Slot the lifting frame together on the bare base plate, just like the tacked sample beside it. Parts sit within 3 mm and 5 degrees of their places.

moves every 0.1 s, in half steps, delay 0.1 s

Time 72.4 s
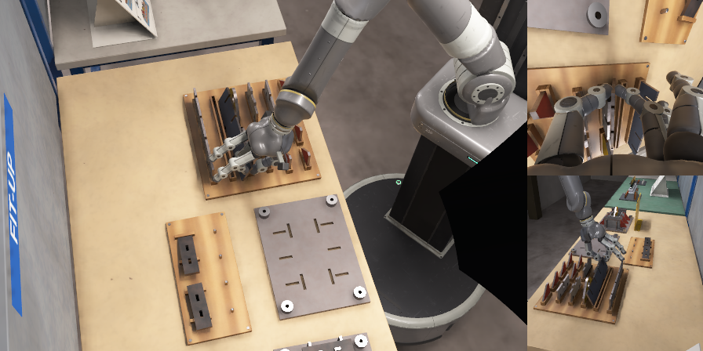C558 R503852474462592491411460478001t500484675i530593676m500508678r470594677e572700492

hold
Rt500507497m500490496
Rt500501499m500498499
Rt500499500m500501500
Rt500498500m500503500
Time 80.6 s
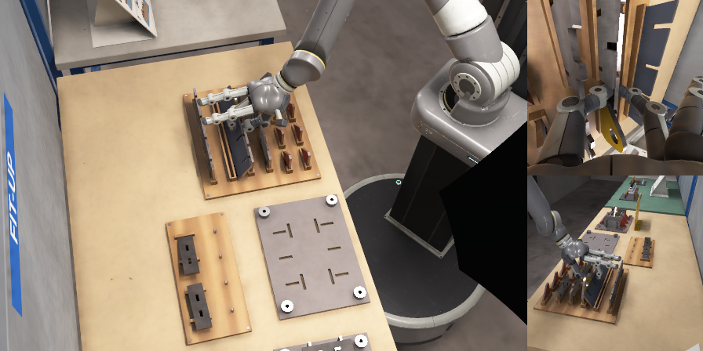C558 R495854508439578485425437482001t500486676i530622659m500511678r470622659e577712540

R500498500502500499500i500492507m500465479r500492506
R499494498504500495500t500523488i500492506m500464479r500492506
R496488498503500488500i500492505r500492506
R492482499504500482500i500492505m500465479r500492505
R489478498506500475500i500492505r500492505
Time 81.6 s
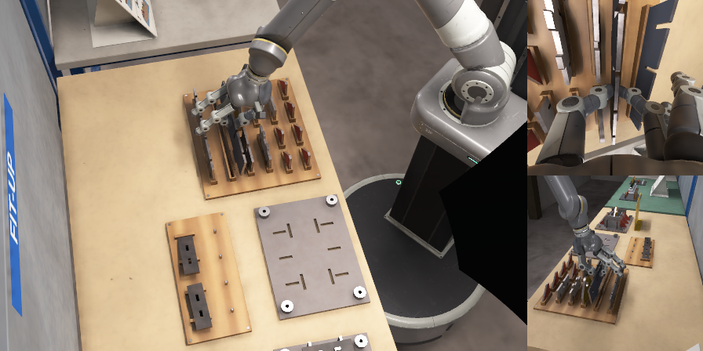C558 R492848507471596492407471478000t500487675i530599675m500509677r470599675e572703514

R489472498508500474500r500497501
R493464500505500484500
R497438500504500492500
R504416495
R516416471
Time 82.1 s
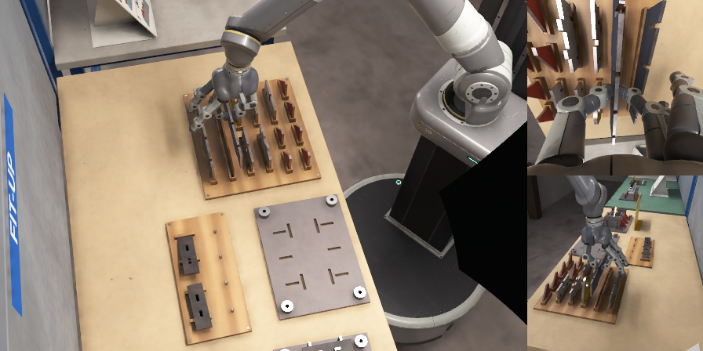C558 R490837507488599497403488477000t500487675i530599675m500510677r470595676e570702504

R528430444
R541454417500502500500
R552476396
R560494386
R558504384
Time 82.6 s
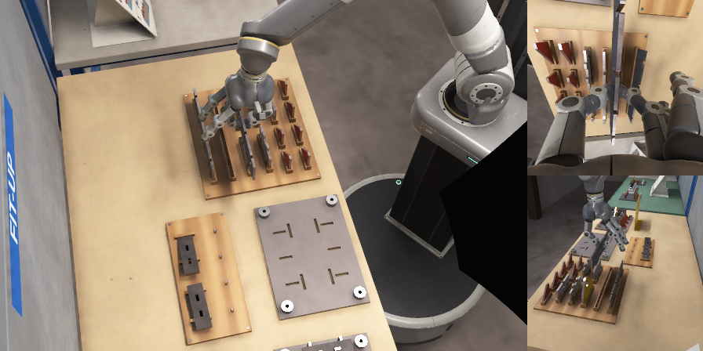C558 R500824486487599498403487478000t500487675i530599675m500510677r470595676e583692494

R557514385
R558518387e513496463
R558522387497500500500
R556524388
R558528387
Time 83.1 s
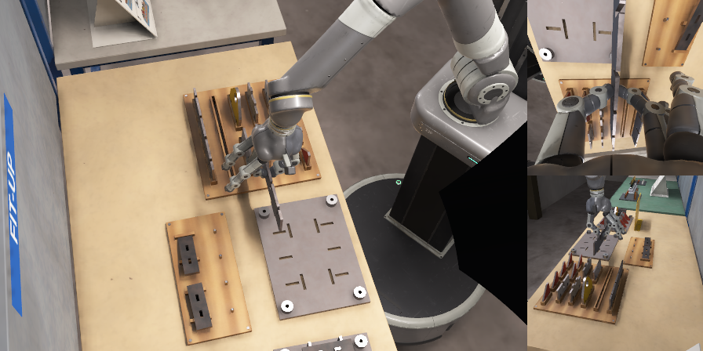C558 R516830454488599497403487478000t500487675i530599675m500510677r470595676e588690482

R558532390500502500500
R553536398
R548536407
R538536427
R527534450
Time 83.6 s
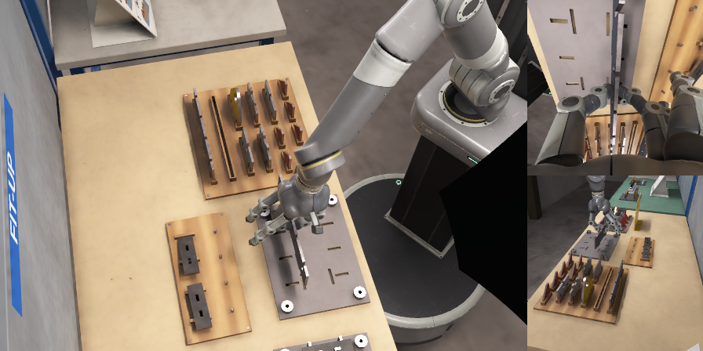C558 R530841426488599498403487479000t500487675i530599675m500510677r470595676e587694465

R515528474
R506522491498500501500
R502514499
R503508500
R500500500
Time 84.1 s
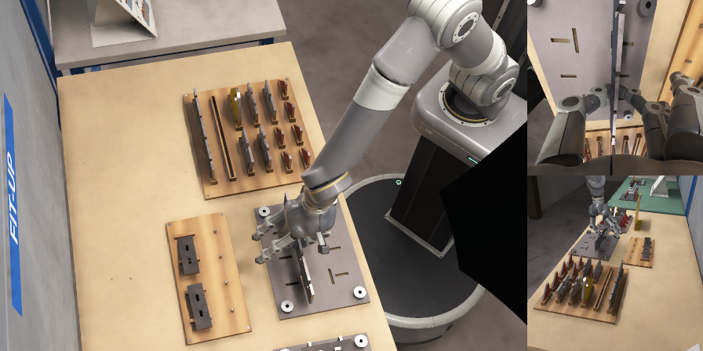C558 R532849420487599497403487479000t500487675i530599675m500510677r470595676e584698457

hold
hold
hold
R501498502
R501502502499500498500
R500504503
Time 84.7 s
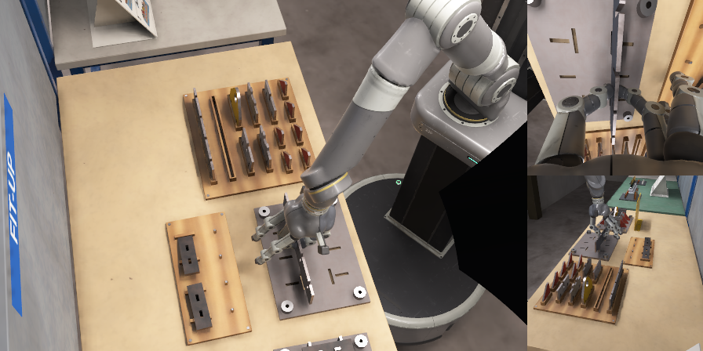C558 R532849420487599497403487479000t500487675i530599675m500510677r470595676e584698457

R498506501
R500506500
R500504500498500501500
R500504500
R501506502
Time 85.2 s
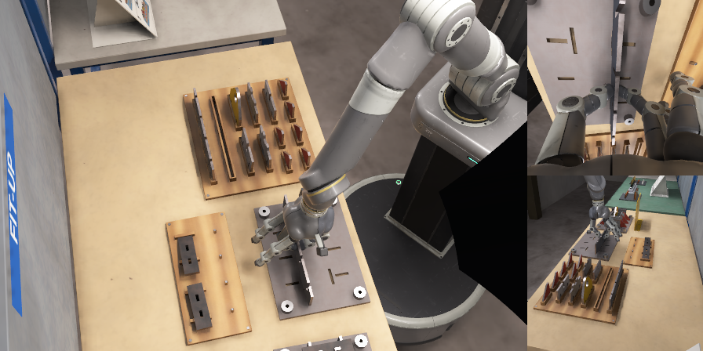C558 R532852420488599496403487479000t500487675i530599675m500510677r470595676e582700457

R501506502
R500506500
R500504500
hold
hold
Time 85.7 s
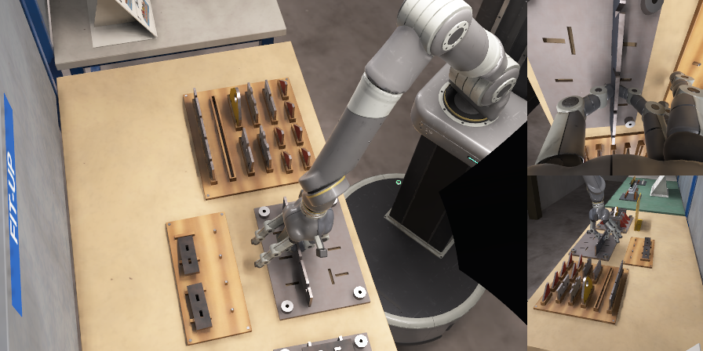C558 R532854421487599496403487479000t500487675i530599675m500510677r470595676e581701455

R500504500t500512495m500481491
R500502500t500501500m500499500
R500500500t500498500m500501500
R500498500t500497500m500502500
R503486500t500496499m500503499
R500470500t500494500i500507496m500506500r500509496
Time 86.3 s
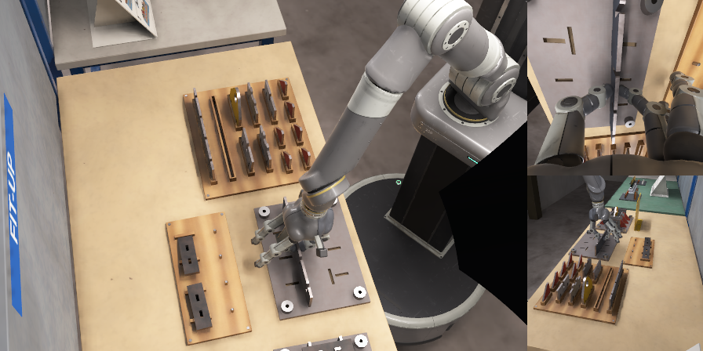C558 R532854421487599496403487479005t500484676i530599675m500512678r470595676e581701456

R500452503i500514491m500506500r500517491
R496440508t500497500i500519488r500517490
R480448530t500499500i500518487r500516489
R459462555i500512490r500514489
R440474580i500507494r500511492
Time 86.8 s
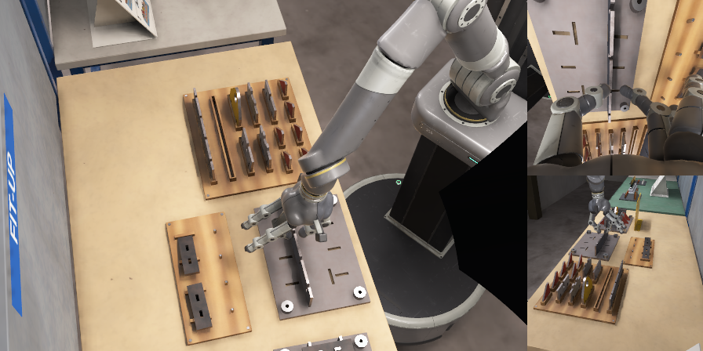C558 R529841425487599496403486479015t500480675i530619662m500518678r470615665e587695463

R431480594r500507494
R427486602502498499500i500503498
R424490602e467510560
R423494605r500503497e466514558
R423494607r500503497
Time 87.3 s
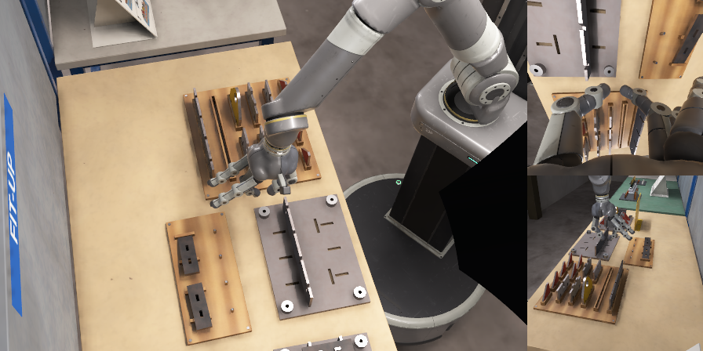C558 R510836452488599496403487478016t500480675i530625657m500519678r470619662e581694478

R423494605r500503497
R425498603
R425502603502500499500r500503497
R423502605r500503497
R427506602501498502500
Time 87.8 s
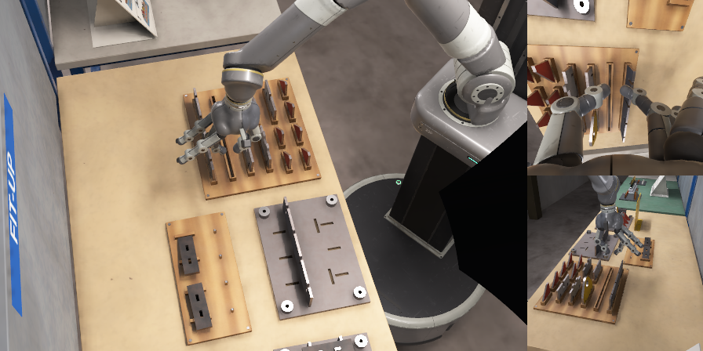C558 R488836481489599497403489478016t500480675i530625657m500519678r470617664e571701492

R430512597
R443520580
R455530561r500506495
R477546532
R492556509
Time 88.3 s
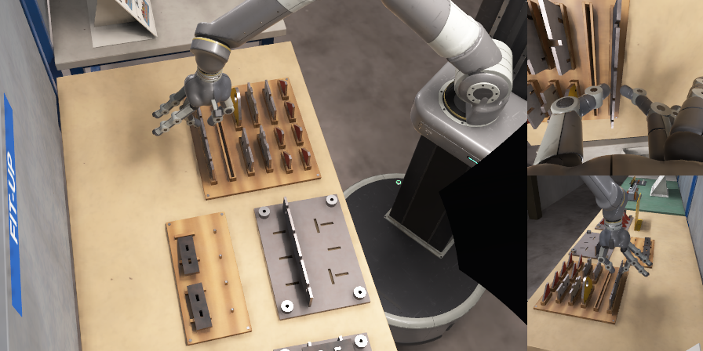C558 R473842503489599497403488477016t500480675i530625657m500519678r470617664e560712504

R499548498r500505496
R500532497r500505496
R502518499r500505496
R502510499r500504496
R502506499
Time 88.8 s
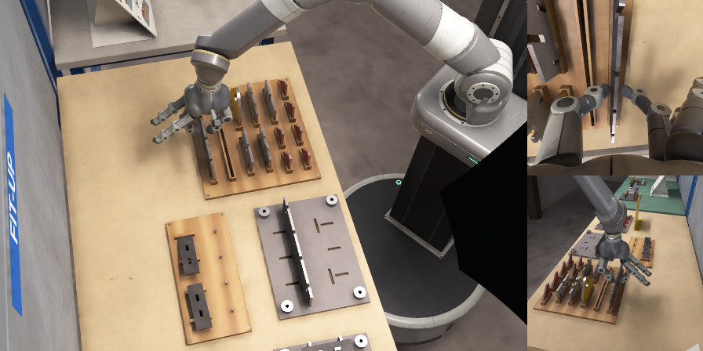C558 R472851504488599497403488477016t500480675i530625657m500519678r470622659e555718504

hold
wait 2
R500502500t500504500m500495500
hold
R500502500
Rt500504500m500495500
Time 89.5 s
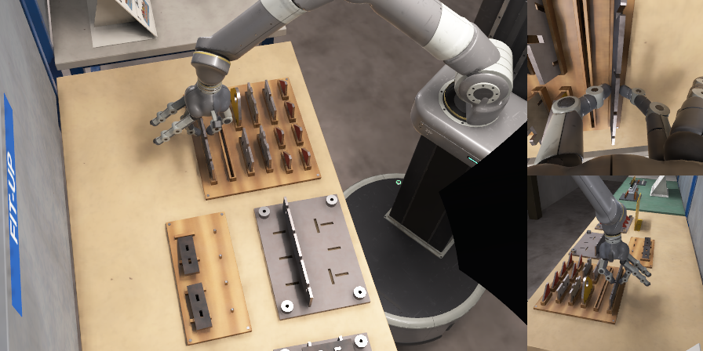C558 R472852503488599497403488477010t500482675i530625657m500516678r470624657e555718504

Rt500504500m500495500
Rm500495500
Rt500499500m500499499
R500498500t500508497i500498502m500486494r500497503
R500490500t500517492i500495505m500473485r500493506
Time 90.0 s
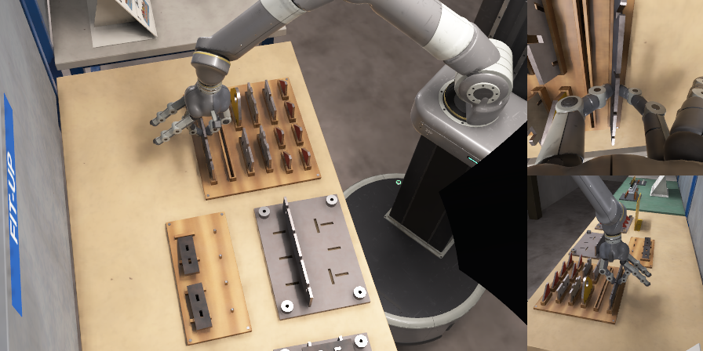C558 R472852503488599497403488477003t500485676i530625657m500512679r470624657e555718504

R502476499t500524487i500492507m500464478r500493506e509486506
R502450499i500492507m500466479r500492506e520474503
R506428495t500524487i500492506r500492506e531462494
R525418476t500524488i500492506r500492506e544448485
R547422453i500493505r500492505e554440475
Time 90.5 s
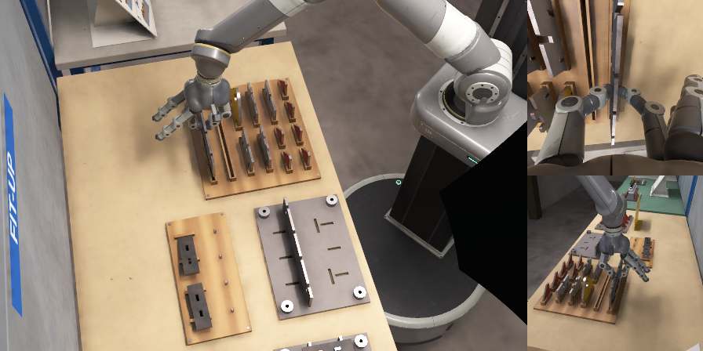C558 R473844503488599497403488477000t500486675i530615665m500509677r470615665e559713504

R567438430i500493505r500492505e558438464
R583458413i500496503m500466479r500492505e561442457
R589474409r500492505e558450457
R591484407500502500500i500500499r500493504e556458458
R592490406
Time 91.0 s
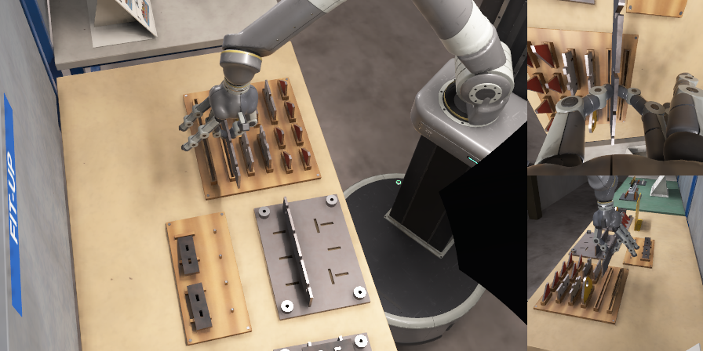C558 R491830484487599497404487477000t500486675i530607671m500509677r470603673e575697495

R593494408
R592498409
R591504407r500498501
R591508407
R591510407
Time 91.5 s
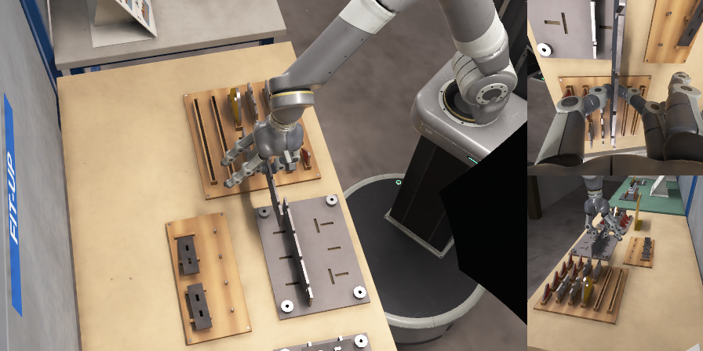C558 R517830458487599497403487478000t500486675i530602674m500509677r470598675e589689483

R590516410
R589520411500502500500
R582528416
R575534424
R557540445
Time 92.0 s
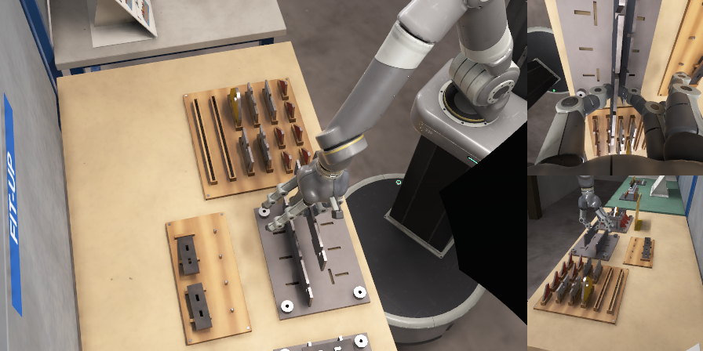C558 R541837433486599498403486479000t500486675i530602674m500509677r470597676e596688470

R535540464
R516536485
R506526495
R501514502
R500506500
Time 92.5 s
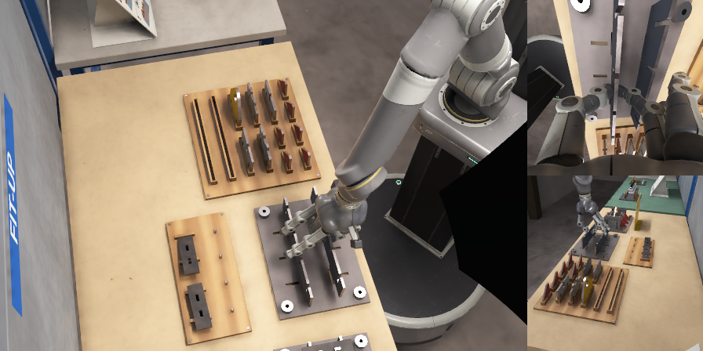C558 R550848424487599498403487479000t500486675i530602674m500509677r470597676e593693459

hold
R501498502
R501496502
hold
hold
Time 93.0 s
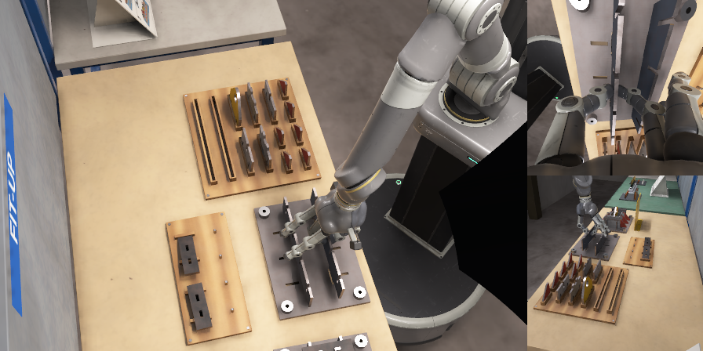C558 R550849424487599498403487479000t500486675i530602674m500509677r470597676e592694458

R500498500499500498500
R498502501499500496500
R497506502
R498506501500500497500
R501506502
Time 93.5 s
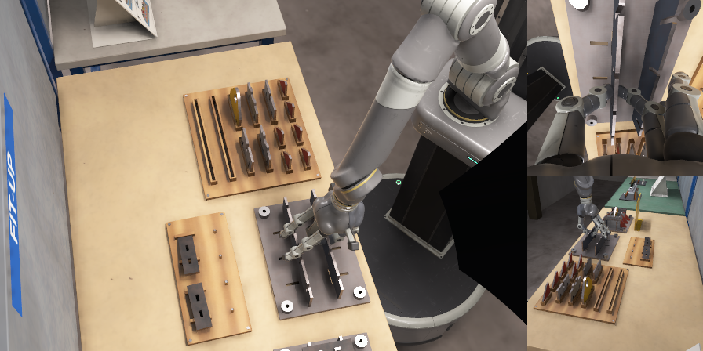C558 R549851424489599497403489479000t500486675i530602674m500509677r470597676e590695458

R501506502
R501506502
R500506500
R500506500
R501506502
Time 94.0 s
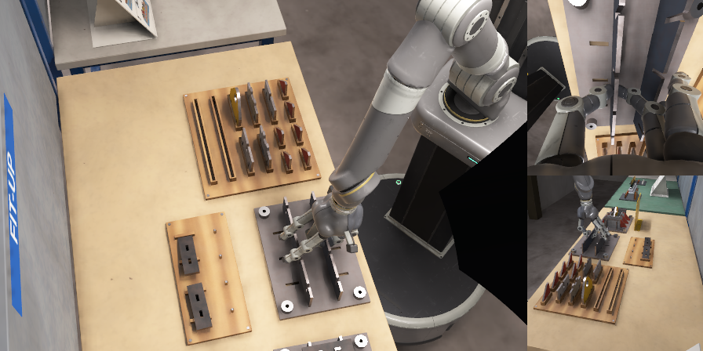C558 R549854424490599498403489479000t500486675i530602674m500509677r470597676e588696456

R501502502
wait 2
R501504502t500512495i500503498m500482492
Rt500499500i500501500m500499500
R501502502t500498500m500501500
R500498500t500497500m500502500
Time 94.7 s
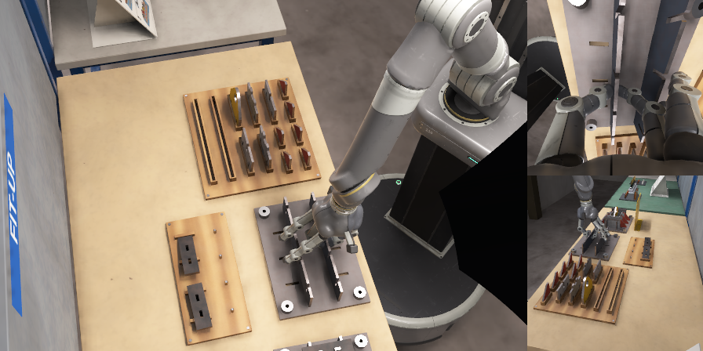C558 R549855424489599497403489479002t500486675i530601674m500511678r470597676e588697456

R500486500t500497500m500503499
R500472500t500495500i500507496m500506500r500508496
R501452502t500495500i500513491m500506500r500516491
R499440506t500497500i500511492r500520487
R494446529i500510492r500516488
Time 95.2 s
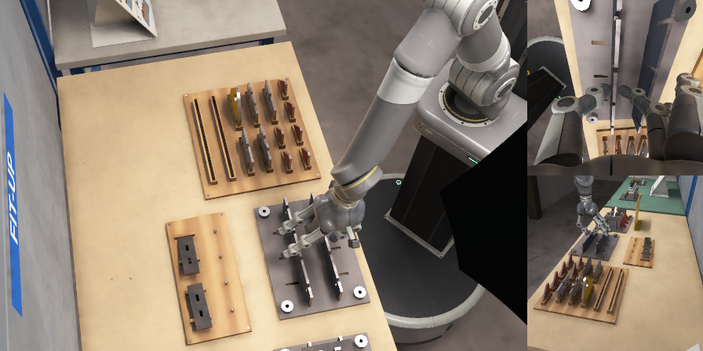C558 R549847424489599497403489479014t500480675i530610669m500517678r470608670e591693460

R489458558i500511491r500510492
R484470589i500510492r500508493
R481480609500500500500i500507494r500508493
R481488619r500505496
R479490623500498500500r500503497
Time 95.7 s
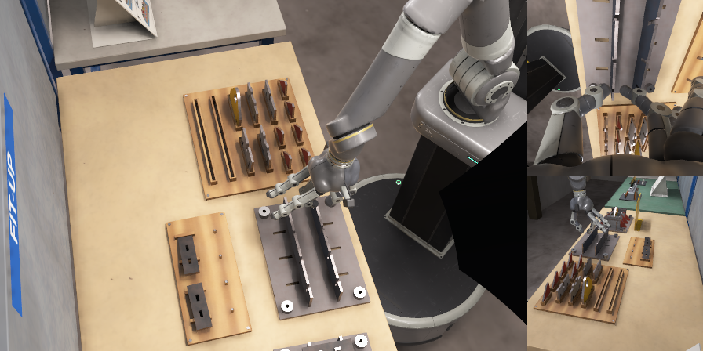C558 R546837446489599497403489479015t500479675i530623658m500518678r470619662e598686475

R479494626i500501499r500505496
R480496624
R479500623503500500500e498498551
R479504623
R479508623
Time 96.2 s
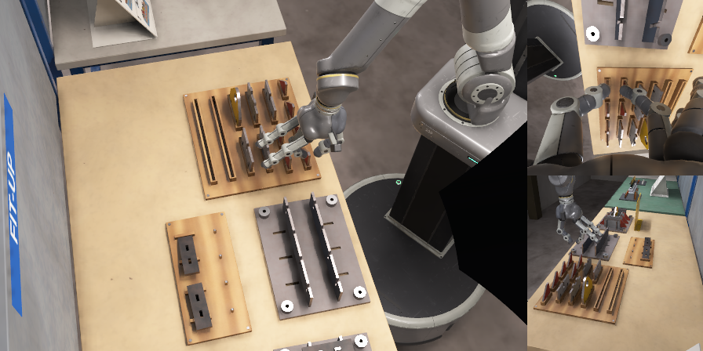C558 R540836480489599497403488477015t500479675i530624657m500518678r470624657e600684491

R482512613501500502500
R485522591
R490534567
R493548538
R497554512
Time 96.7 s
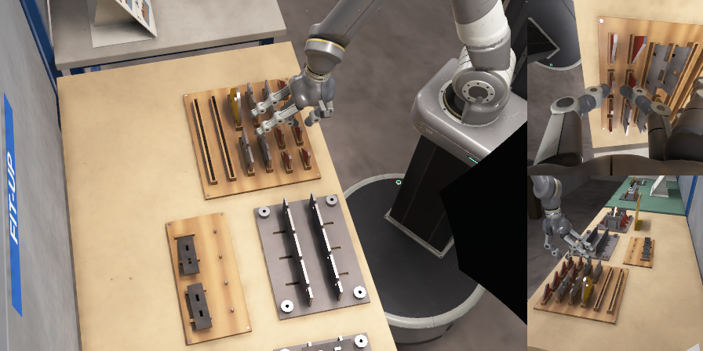C558 R536843505488599497403488477015t500479675i530624657m500518678r470624657e594687504

R500544497
R500530497
R502518499
R500512500
hold
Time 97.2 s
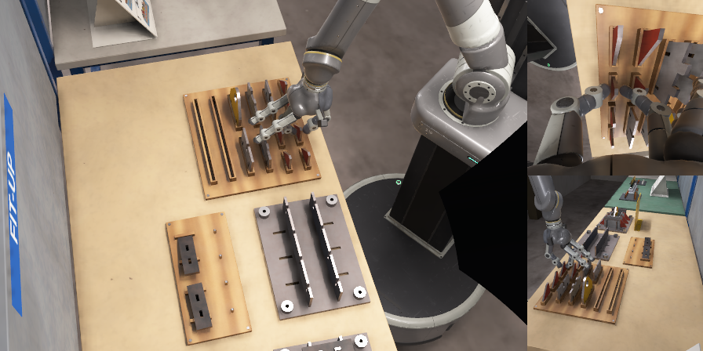C558 R536852506488599497403488477015t500479675i530624657m500518678r470624657e584693506

hold
hold
R502500499t500503500m500497500
R502502499t500504500m500496500
hold
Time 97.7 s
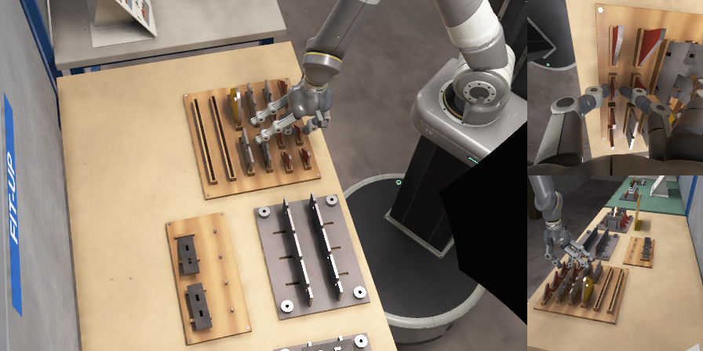C558 R536853506488599497403488477013t500481675i530624657m500517678r470624657e583693506

Rt500504500m500496500
Rt500504500m500496500
Rm500496500
Rt500504500m500496500
R500498500t500503499i500500501m500494498
R500488500t500512494i500496504m500480490r500496503
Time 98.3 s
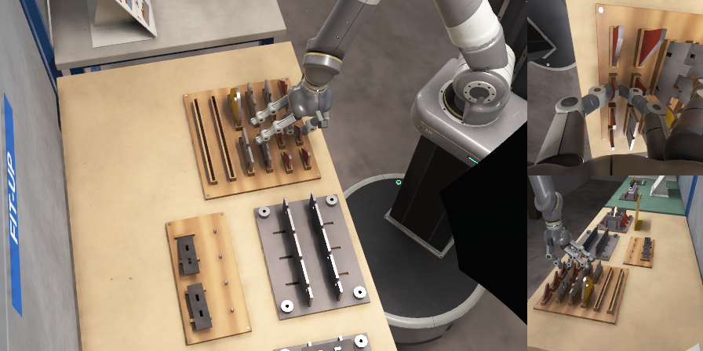C558 R536853506488599497403488477003t500485676i530624657m500512678r470624657e583693506

R500476500t500520489i500493506m500468481r500493506
R500454497500502500500t500523488i500493506m500465479r500493506
R501434494500504500500i500492506r500492506
R506426478500514500500i500492506r500492506
R511430462500528500500i500492506r500492506
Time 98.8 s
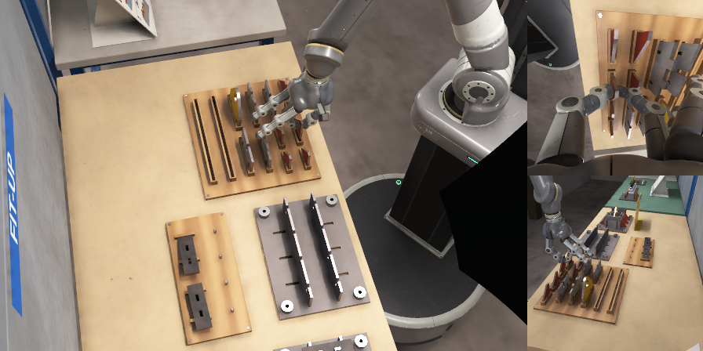C558 R536843505488599498403487479000t500487674i530617663m500510677r470617664e592688503

R515446444500540500500i500492505r500492505
R519462431500548500500i500492505r500492505
R519476428502550499500i500492505
R520486430502548499500i500492504r500494503
R519494431500548500500
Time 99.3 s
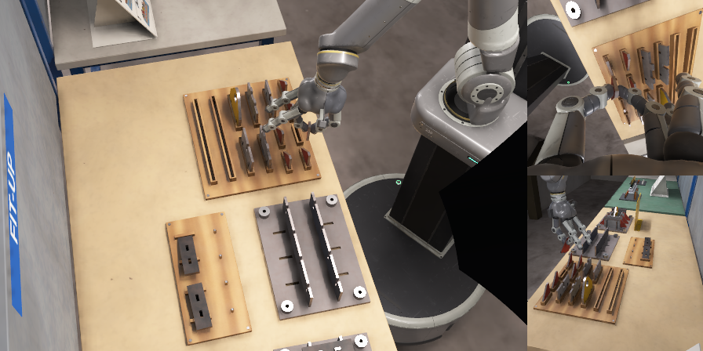C558 R541830490487599503402487517000t500487674i530605672m500510677r470605672e608682491

R519498431500550500500r500495502
R519500428499552498500i500496502r500495502
R521504427499552498500i500496502r500495502
R521508427500552500500
R521510427500552500500
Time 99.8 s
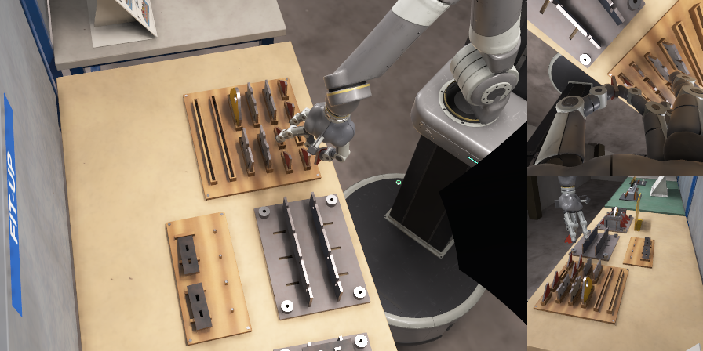C558 R546830470491599509421487560000t500487674i530597676m500510677r470597675e609682483

R521516427500550500500
R519522428499550498500e468514464
R519526431499550498500e464518462
R518532437500546500500e465522456
R513540450500534500500
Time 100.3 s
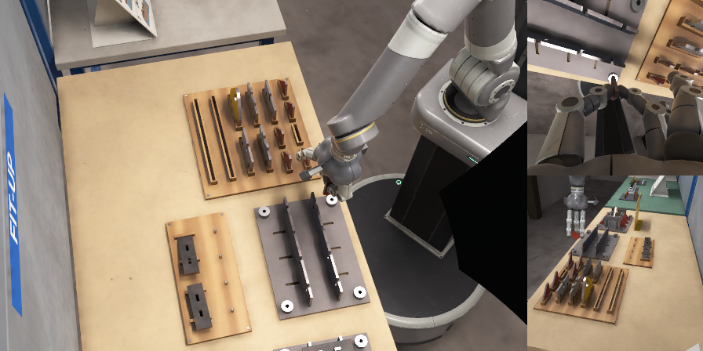C558 R552835450497599513459487590000t500487674i530595676m500510677r470595676e601685473

R509546466499524498500
R505542484497514500500
R501532494
R502520499
R500512500
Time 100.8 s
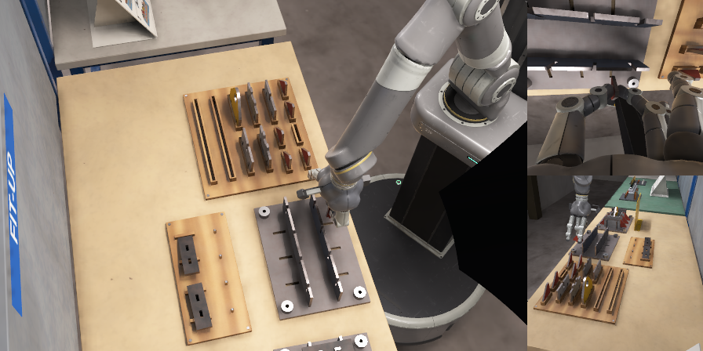C558 R554846442500599514478487597000t500487674i530595676m500510677r470595676e593691463

R501506502500500500500
R501502502
hold
hold
R497500500
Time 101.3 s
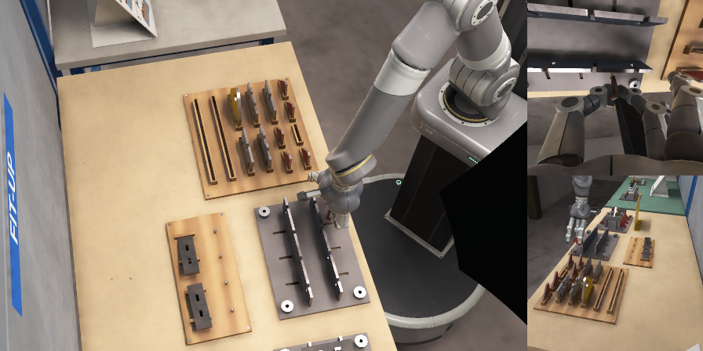C558 R554848442500599513478487597000t500487674i530595676m500510677r470595676e591692462

R494502499
R492504499
R492506499500500497500
R492506499
R493506498
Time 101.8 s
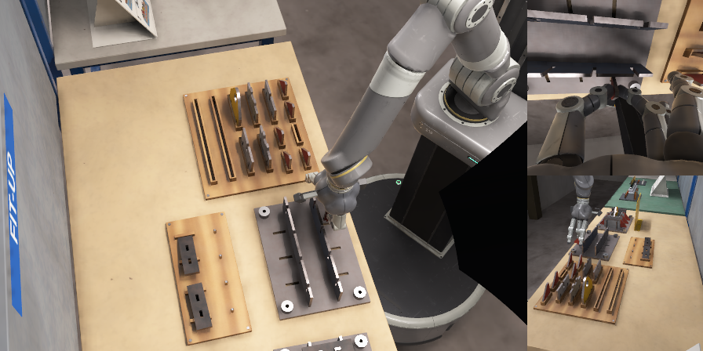C558 R552849442501599514478487597000t500487674i530595676m500510677r470595676e590693461

R493506498
R493506498499500498500
R493506500
R493508500
R494508499
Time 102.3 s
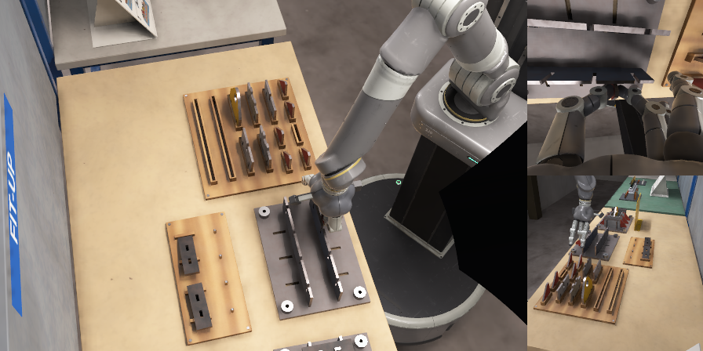C558 R550851442502599513478488597000t500487674i530595676m500510677r470595676e587695461

R496508498
R497508500
R500508500
R500510500
R500510500502500499500
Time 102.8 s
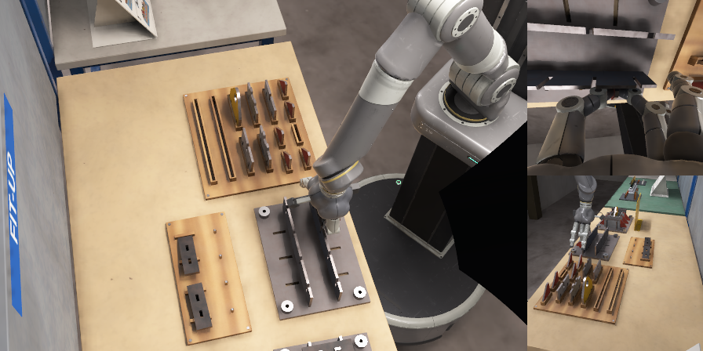C558 R550854441502599513478488597000t500487674i530595676m500510677r470595676e585697459

R500510500
R500508500
R501508502
hold
hold
